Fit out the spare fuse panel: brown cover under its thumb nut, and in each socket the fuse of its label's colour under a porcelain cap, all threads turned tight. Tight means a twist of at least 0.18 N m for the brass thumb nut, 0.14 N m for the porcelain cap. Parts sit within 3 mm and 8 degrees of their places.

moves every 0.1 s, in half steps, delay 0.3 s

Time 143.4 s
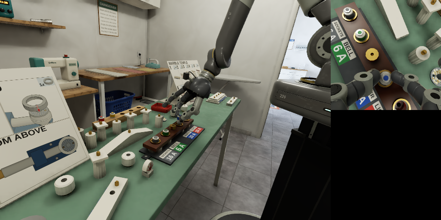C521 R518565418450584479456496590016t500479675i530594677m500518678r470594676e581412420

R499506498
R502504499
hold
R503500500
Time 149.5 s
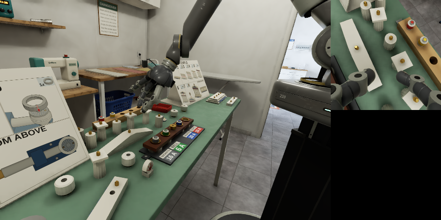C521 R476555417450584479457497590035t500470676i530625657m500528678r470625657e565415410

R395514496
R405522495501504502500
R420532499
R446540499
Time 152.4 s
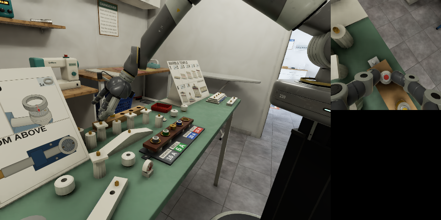C521 R437569416449584481459496591016t500479676i530611668m500519678r470614666e537440405

R554440511500504500500i500499501r500495503
R578452515i500497502r500496502
R589466517499502498500
R592480517499504498500i500499500r500498501
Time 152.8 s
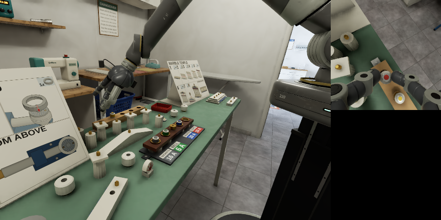C521 R439558417449584481460496591016t500479676i530608670m500519678r470605672e541432401

R595486517r500497501
R598490518499502498500i500499500
R598492518499502498500i500496502r500497501
R598496518499504498500i500494503r500497501
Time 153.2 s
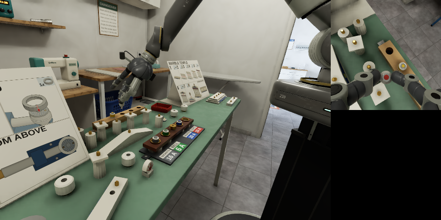C521 R460549421448584483463496593016t500479676i530605672m500519678r470601674e555419403

R596498519
R598500518499502498500i500495502r500498501
R598502518499502498500
R596502519499504498500i500496502
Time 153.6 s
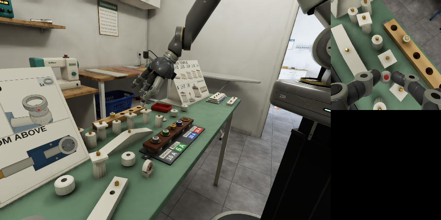C521 R482547425447584485466496594016t500479676i530601674m500519678r470596676e568411406

R596504519499504498500
R598508518
R595512517500502500500
R592516517500504500500
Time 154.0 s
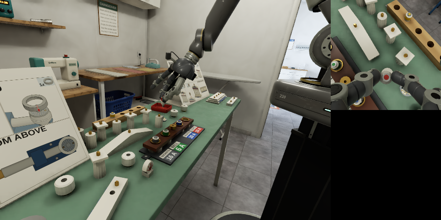C521 R503547428447584486468496595016t500479676i530597676m500519678r470595676e580406407

R589520517499504498500
R571528513499504498500
R547532509
R524522504
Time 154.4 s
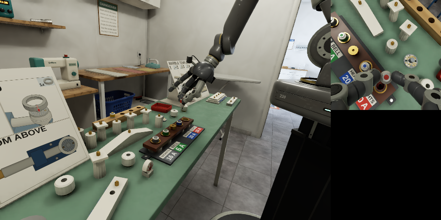C521 R524550432446583487470495595016t500479676i530595676m500519678r470595676e588403408

R508508501
hold
R500500500
hold
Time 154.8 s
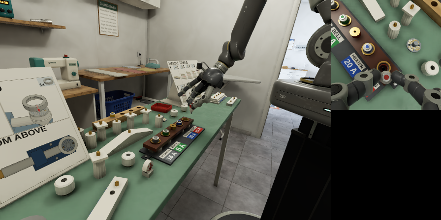C521 R533555434446583488472496596016t500479676i530595676m500519678r470595676e590405413

hold
hold
R477516490503500500500
R455532482
R466538486503500500500
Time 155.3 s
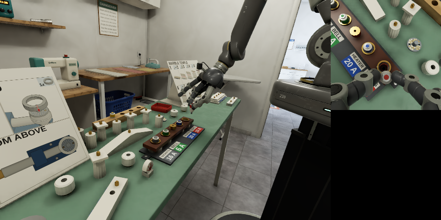C521 R533555434447584488472496596016t500479676i530595676m500519678r470595676e590405413

R489534496
R503530500
R502528499e488520527
R499522498e492516522
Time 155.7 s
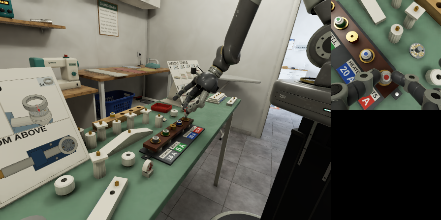C521 R527561431447584489471495596016t500479676i530595676m500519678r470595676e585409417

R500516500e493512513
R500510500e493508508
R500506500
hold
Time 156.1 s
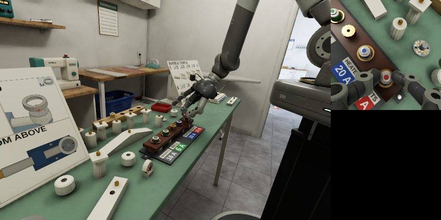C521 R527567431446584489472494596016t500479676i530595676m500519678r470595676e582413422

R502502499
hold
R503502500
R501502502
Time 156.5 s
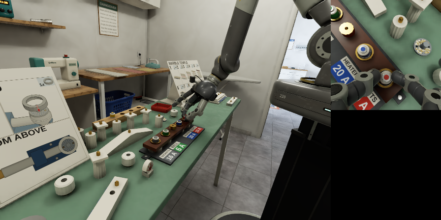C521 R527569431446584489472494596016t500480676i530595676m500519678r470595676e581415423

R498502501
hold
R499502498
hold
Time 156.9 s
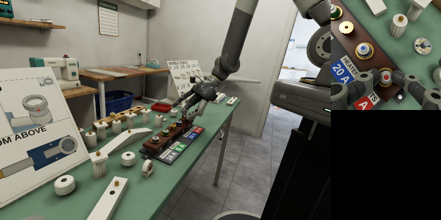C521 R527569431446584489472494596016t500480676i530595676m500519678r470595676e581415424

hold
Rt500510496i500499500m500485494
Rt500503499i500499500m500495499
Rt500499500i500501500m500501500
Rt500498500i500501500m500502500
Rt500497500m500503500
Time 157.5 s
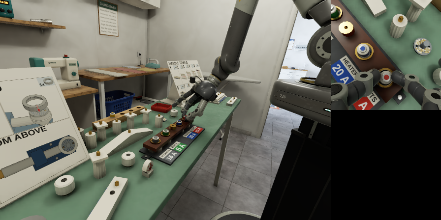C521 R527569431446584489472494596016t500480676i530595676m500519678r470595676e581415424

Rt500495500m500503500
Rt500491500i500514492m500507500r500514492
Rt500490500i500517490m500506500r500517491
Rt500490501i500517490m500504500r500520488
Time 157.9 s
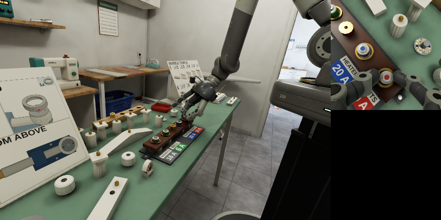C521 R527569431446584489472494596021t500478676i530596676m500522678r470595676e580415424

Rt500491501i500516489m500501500r500516489
Ri500513490r500513490
hold
Rr500505496
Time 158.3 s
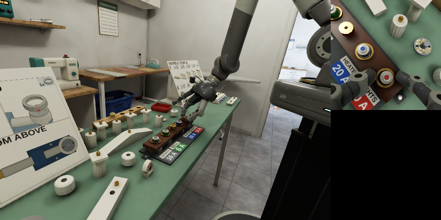C521 R527569431446584489472494596033t500471675i530611668m500528678r470611668e581415424

Rt500497501i500504496
Rt500498501r500501499
Rt500499501
Ri500504496
R500500500t500493501m500506500
R500488500t500488501m500509500r500502498
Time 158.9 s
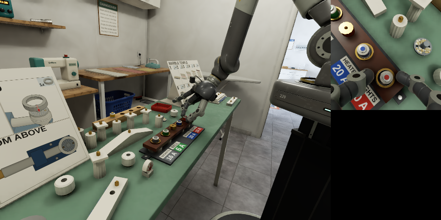C521 R527569431446584489472494596037t500468675i530622660m500528678r470624657e581415424

R500476500503500498500t500488501
R497470502507498489500t500495500
R495472506512496480500t500501499
R489478519519496475500t500503499r500503497
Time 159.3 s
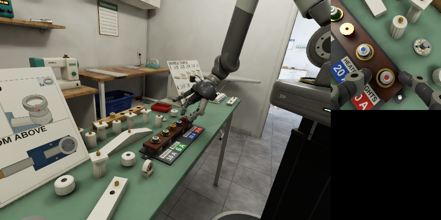C521 R527567431447584489472494596049t500461676i530622660m500534678r470623659e581414423

R483482531522496476500
R474484548525494480500t500502500
R468486563526490485500
R470492562517488486500
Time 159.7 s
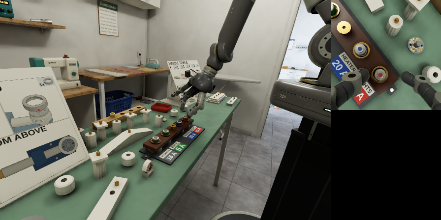C521 R526562434459591497468489594053t500460676i530622660m500536678r470623659e582408413

R473496554507488487500
R478496550502488486500
R478498550499490483500
R478500550496490475500
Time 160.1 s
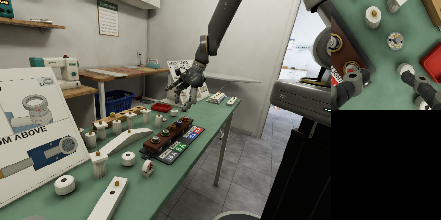C521 R521560446469595507461480590052t500461676i530622660m500537678r470622659e574408404

R477500546494490469500
R480498539494492467500
R488498527499474473500
R496500511502432486500
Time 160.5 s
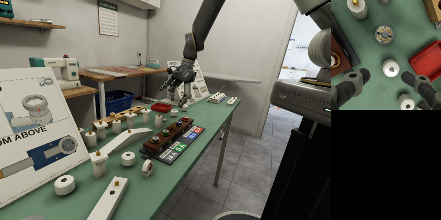C521 R516559457482598504451487586052t500461676i530622660m500537678r470622659e560414401

R500500503500402497500
R501500502500394500500
R500500500500394500500
R499500498500394500500
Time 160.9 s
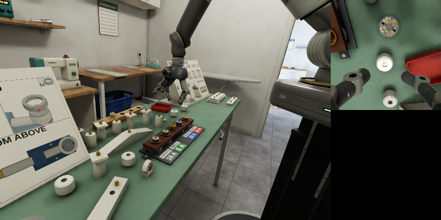C521 R514559462500600500422500562052t500461676i530622660m500537678r470622659e551422401

R500500500500414500500
R500498500500458500500
hold
R499500498
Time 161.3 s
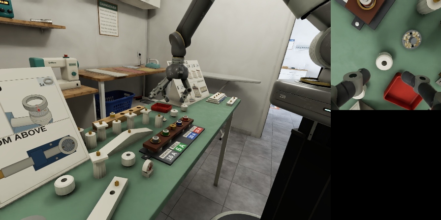C521 R514559463500600500401500486052t500461676i530622660m500537678r470622659e557420408

hold
R502510499500500500500
R503530498
R505546496
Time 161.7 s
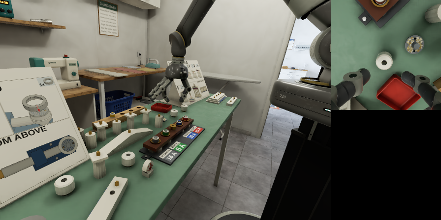C521 R514559463500600500403500476052t500461676i530622660m500537678r470622659e559419410

R503548498
R502542499
R502534499e485518507
R500526500e488514504
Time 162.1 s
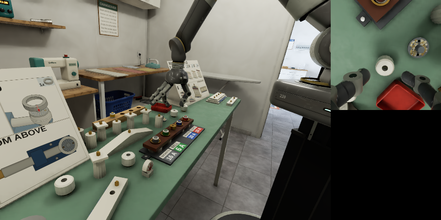C521 R515566462501600500403501476052t500461676i530622660m500537678r470622659e557422412

R500520500e492510506
R500514500e496506505
Re500502503
hold
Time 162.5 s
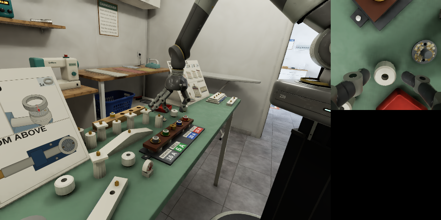C521 R515574462500600500403500476052t500461676i530622660m500537678r470622659e553427414

hold
Rt500508500i500505496m500494502r500505496
Rm500487497
Rm500487497r500504496
Rm500487496r500501499
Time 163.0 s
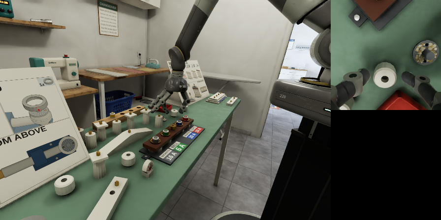C521 R515575462500600500403500476052t500461676i530622660m500537678r470622659e553428415

Rt500504500m500487496
Rt500506500m500487496
Rt500509499
Rt500512497
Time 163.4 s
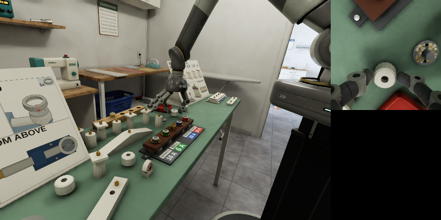C521 R515575462500600500403500476037t500467676i530626656m500527677r470627655e553428415

Rt500514496
Rt500515495
hold
hold
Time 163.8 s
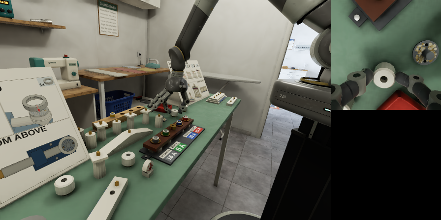C521 R515575462500600500403500476035t500467677i530626655m500525676r470626656e553427415

R500484500
R500468500501500502500
R501452494507500509500
R501448489512500516500
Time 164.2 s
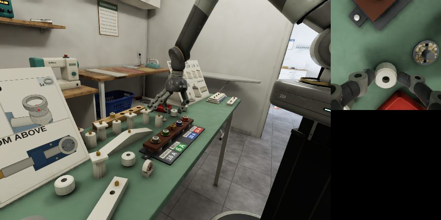C521 R515575462500600500403500476034t500470676i530626655m500528677r470626656e553428415

R501464492510500513500
R500488497
hold
hold
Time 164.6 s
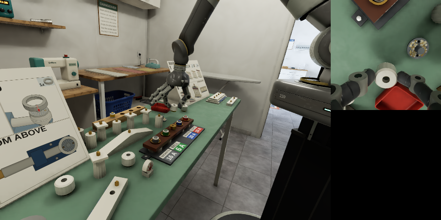C521 R514566461494600505403495476034t500470675i530626655m500528677r470626656e559420410

R495468471506500508500
R489440440514498517500
R486440420514494522500
R484456411512488519500
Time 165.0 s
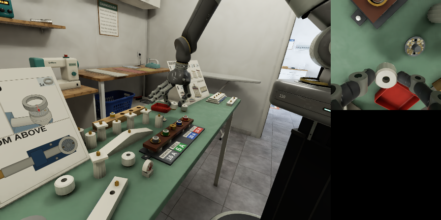C521 R514564461492599507403494476034t500470675i530626655m500528677r470626656e560418409

R480468409511480514500
R478476403510474513500
R478482400509472511500
R479486402506472508500
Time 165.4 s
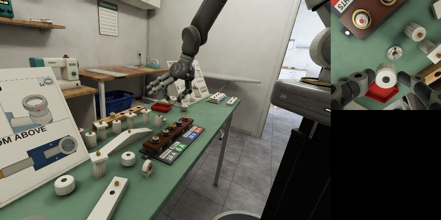C521 R511553445477596516406483470034t500470675i530626655m500528677r470626656e571407396

R478490403500472500500
R476494404497470492500
R475496403497470487500
R475500403496472485500
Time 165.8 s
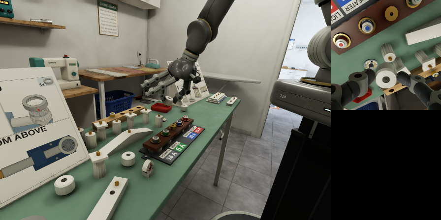C521 R506548424466593517416478450034t500470675i530626655m500528677r470626656e577402387

R474504401496474482500
R473506404495476481500e466514463
R475512406494478476500e457520465
R474518408495480474500
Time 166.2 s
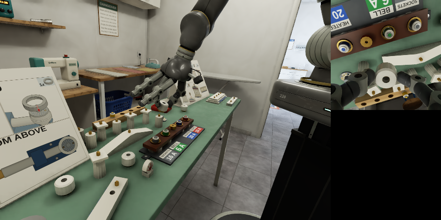C521 R500548402471595508427484433034t500470675i530626655m500528677r470626656e575401379

R479528428496480472500
R485534451499474473500
R492522476501444484500
R497506492499412496500
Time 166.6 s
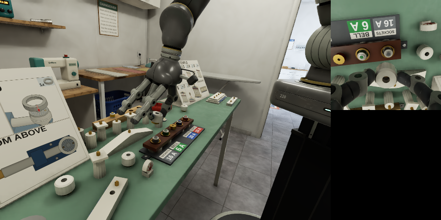C521 R495550381487599501438493422034t500470675i530626655m500528677r470626656e566406372

R503498500500396500500
R501500502500392500500
R499500498498394501500
R500500500498396501500
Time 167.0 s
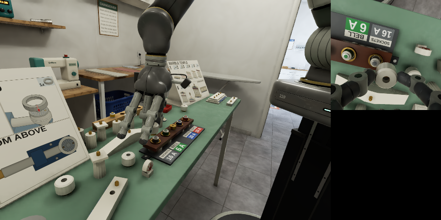C521 R493555374500600500475500403034t500470675i530626655m500528677r470626656e557411373

R501500502500398500500
R500500500500406500500
R500500500500440500500
R500500500500478500500
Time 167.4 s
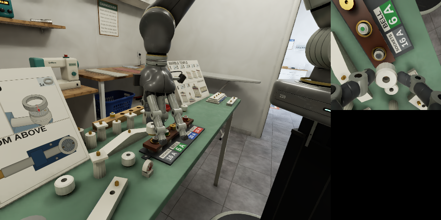C521 R493555374500600500554500416034t500470675i530626655m500528677r470626656e558411381

R500498500500496500500
hold
R500500500500500500500
R500500500
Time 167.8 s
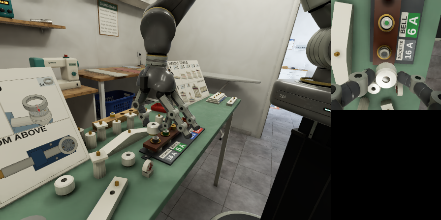C521 R493555374500600500587500450034t500470675i530626655m500528677r470626656e558412385

hold
hold
R508512524
R514526545
R513526536
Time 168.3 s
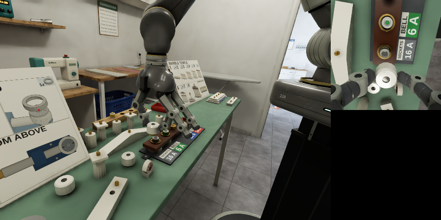C521 R493555374500600500587500451034t500470675i530626655m500528677r470626656e558412385

R504520512
R502516499
R499514498
R500514500
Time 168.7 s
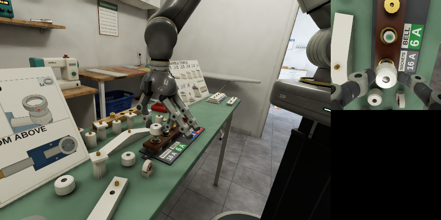C521 R495560381500600500587500450034t500470675i530626655m500528677r470626656e557413388

R500514500
R500516500
R500514500
R500508500
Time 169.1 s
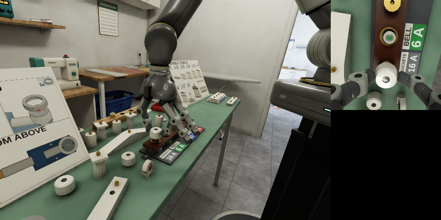C521 R495563381500600500587500450034t500470675i530626655m500528677r470626656e555415389

hold
hold
R500502500500544500500
R502502499500590500500e498496461
R502502499500606500500
